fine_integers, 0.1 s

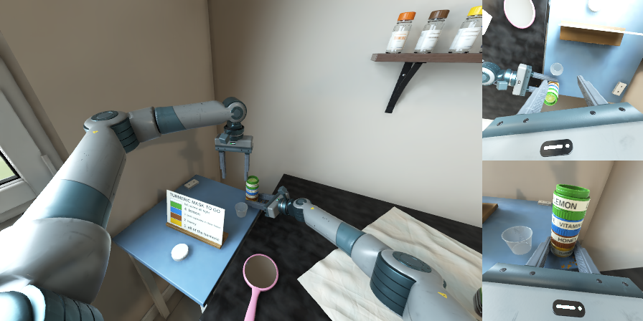R 735 313 18, 20 92 -34, 98 -21 0, 57. L 633 344 206, 1 0 -100, -32 95 0, 76. Base. Camera 135 46 617, 76 41 -51, 48 -88 0
73489,31288,1767,-16470,-13265,-11502,5654,63328,34400,20601,-5079,30917,8,7568,0,0,0

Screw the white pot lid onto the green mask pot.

73492,31284,1717,-16490,-13261,-11477,4615,56888,36293,21374,-10661,29564,-23,7568,-15,1,0
